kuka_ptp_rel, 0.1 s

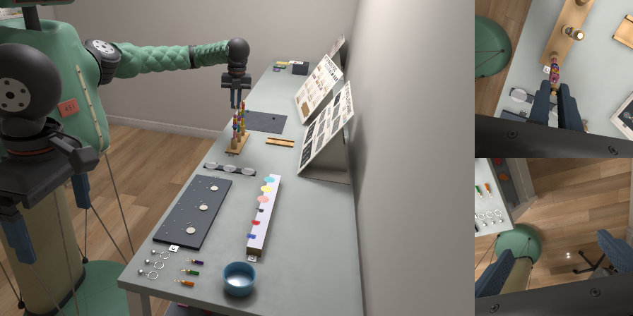R joints 19 109 -6 124 112 -91 30, 508 -539 1191, 0 0 -100, 0 -100 0, 110. L joints 60 73 -48 131 -89 105 156, 558 377 1059, 1 0 -100, 98 19 1, 11. Torso joints 660. Base. Camera 834 -859 1526, -18 86 -48, 97 23 4

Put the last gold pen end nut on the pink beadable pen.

L: PTP_REL {A1 -0.14, A2 0.02, A3 -0.07, A4 0.03, A5 -0.15, A6 -0.14, A7 -0.01}
L: GRIP(7.7)
